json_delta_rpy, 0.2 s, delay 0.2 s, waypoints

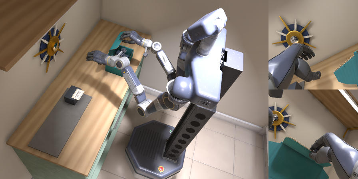R 508 -256 231, 85 0 -52, 52 1 85, 0, tips 15 42 124, 21 55 126, 4 55 125, -13 55 123, -28 50 108. L 613 -47 183, 49 -21 -84, -86 1 -50, 54, tips 15 -13 124, 21 -81 125, 4 -82 125, -12 -82 122, -27 -84 109. Base. Camera 192 903 1234, 8 -62 -78, -94 -31 14

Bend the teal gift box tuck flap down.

{"right": {"position": {"x": -0.7, "y": 0.4, "z": -17.9}, "rotation": {"roll": 0.4, "pitch": -7.4, "yaw": 0.5}, "thumb": {"thumb_x": 1.3, "thumb_y": 10.0, "thumb_z": -3.4}, "index": {"index_x": -0.4, "index_y": -6.8, "index_z": -2.4}, "middle": {"middle_x": 0.3, "middle_y": -2.6, "middle_z": -0.9}, "ring": {"ring_x": 0.9, "ring_y": -4.5, "ring_z": -1.2}, "little": {"little_x": 0.5, "little_y": 1.4, "little_z": 1.2}}, "left": {"position": {"x": -0.2, "y": 0.2, "z": 0.4}, "thumb": {"thumb_x": 0.1, "thumb_y": 0.3, "thumb_z": 0.0}, "index": {"index_x": 0.0, "index_y": 0.2, "index_z": 0.0}, "middle": {"middle_x": 0.1, "middle_y": 0.2, "middle_z": 0.0}, "ring": {"ring_x": 0.0, "ring_y": -0.1, "ring_z": 0.0}, "little": {"little_x": 0.0, "little_y": -0.2, "little_z": 0.1}}, "base": {"forward": -0.4, "left": -0.4, "turn_left": 0.0}}
